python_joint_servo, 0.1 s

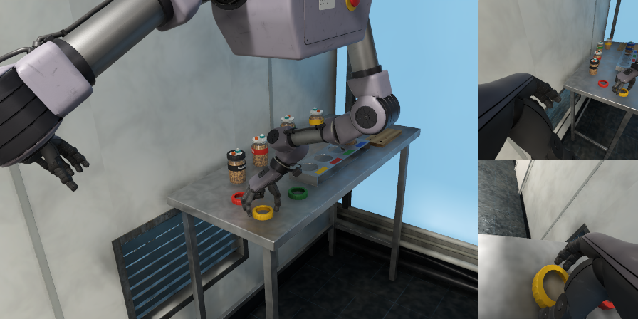R joints -23 0 95 36 -51 -68, 259 -181 20, 0 1 -100, 65 76 1, 70, tips 15 5 124, 24 90 125, 5 91 125, -11 40 65, -27 38 59. L joints -16 66 116 103 -58 -20, 351 331 322, -30 -40 -87, -77 64 -2, 86, tips 16 3 124, 25 -97 126, 5 -97 126, -15 -97 122, -38 -96 106. Torso joints 742. Base. Camera -479 698 687, 63 -67 -39, -75 -66 -7
right.servo_j([-0.408, -0.005, 1.655, 0.630, -0.899, -1.181])
right.gripper.move(0.070)
right.move_thumb(0.015, 0.005, 0.124)
right.move_index(0.024, 0.090, 0.125)
right.move_middle(0.005, 0.091, 0.125)
right.move_ring(-0.011, 0.040, 0.065)
right.move_little(-0.027, 0.038, 0.059)
left.servo_j([-0.281, 1.152, 2.019, 1.791, -1.008, -0.350])
left.gripper.move(0.086)
left.move_thumb(0.016, 0.003, 0.124)
left.move_index(0.025, -0.097, 0.126)
left.move_middle(0.005, -0.097, 0.126)
left.move_ring(-0.015, -0.097, 0.122)
left.move_little(-0.038, -0.096, 0.106)
torso.move(0.742)
base.move(0.000, 0.000, 0.000)

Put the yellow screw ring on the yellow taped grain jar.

right.servo_j([-0.406, -0.004, 1.647, 0.633, -0.894, -1.185])
right.gripper.move(0.062)
right.move_thumb(0.015, 0.011, 0.124)
right.move_index(0.024, 0.085, 0.125)
right.move_middle(0.005, 0.086, 0.125)
right.move_ring(-0.012, 0.041, 0.065)
left.move_thumb(0.015, 0.003, 0.124)
left.move_index(0.025, -0.098, 0.126)
left.move_little(-0.038, -0.095, 0.107)
